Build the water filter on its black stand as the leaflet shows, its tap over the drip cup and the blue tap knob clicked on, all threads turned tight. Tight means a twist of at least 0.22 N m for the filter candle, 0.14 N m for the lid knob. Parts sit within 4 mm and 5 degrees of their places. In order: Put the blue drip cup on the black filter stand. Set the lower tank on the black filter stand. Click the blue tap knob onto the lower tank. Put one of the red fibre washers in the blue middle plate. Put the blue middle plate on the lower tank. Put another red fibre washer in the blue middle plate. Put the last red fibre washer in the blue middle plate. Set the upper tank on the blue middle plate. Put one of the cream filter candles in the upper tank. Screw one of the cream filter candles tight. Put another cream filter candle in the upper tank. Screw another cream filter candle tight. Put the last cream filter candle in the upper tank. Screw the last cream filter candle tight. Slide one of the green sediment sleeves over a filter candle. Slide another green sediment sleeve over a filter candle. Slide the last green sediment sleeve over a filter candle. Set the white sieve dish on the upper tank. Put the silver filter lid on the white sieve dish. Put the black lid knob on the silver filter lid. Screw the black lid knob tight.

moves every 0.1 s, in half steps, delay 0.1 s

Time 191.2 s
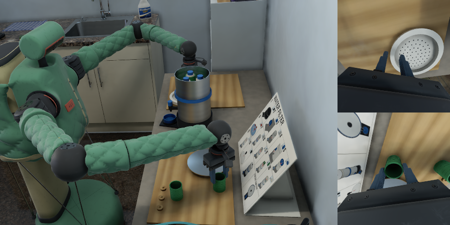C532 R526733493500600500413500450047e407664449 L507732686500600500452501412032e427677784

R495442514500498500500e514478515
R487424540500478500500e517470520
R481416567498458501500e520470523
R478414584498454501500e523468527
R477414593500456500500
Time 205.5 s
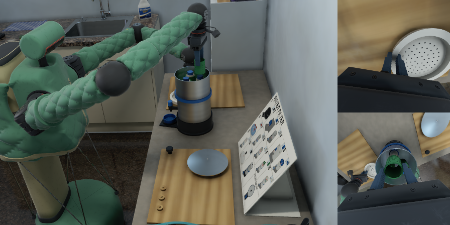C532 R517661603500600500469500405047e438625505 L507742687500600500452500412012e427681785

hold
R497496500
hold
hold
R496498495
hold
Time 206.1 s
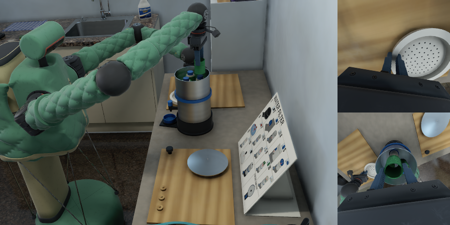C532 R517661603500600500469500405047e438624505 L507742687500600500452500412012e427681785

hold
hold
R498516497
R499536496
R499542496
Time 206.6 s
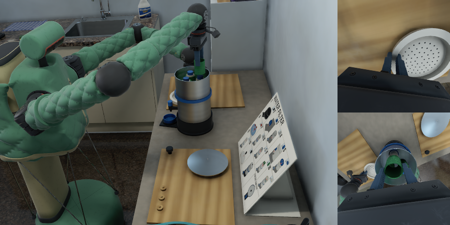C532 R517664603500600500469500405047e439627504 L507742687500600500452500412012e427681785

R499536498
R497532500
R496532498e512518503
R498532497e512518503
R498532497e514520505
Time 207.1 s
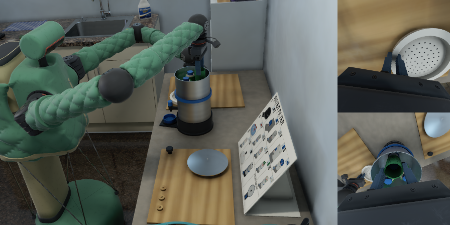C532 R517674603500600500469500405047e440630502 L507742687500600500452500412012e427681785

R496532498
R497532500
R497530500
R498524497
R498514497
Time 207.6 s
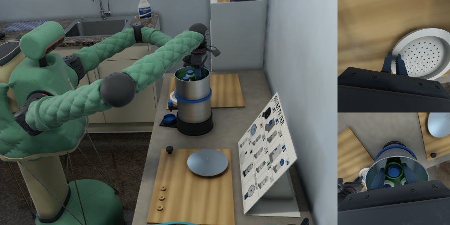C532 R517684603500600500469500405047e441634501 L507742687500600500452500412012e427681785

hold
hold
R497498500500500500510
R497498500500500500509
hold
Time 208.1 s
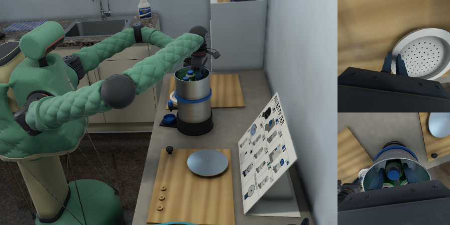C532 R517685603500600500469500405057e441634501 L507742687500600500452500412012e427681785

hold
R498482497 L498484497
R498454497 L498456494
R496420495e497474520 L499422488e512472486
R495390494e492462526 L500392480e519460478
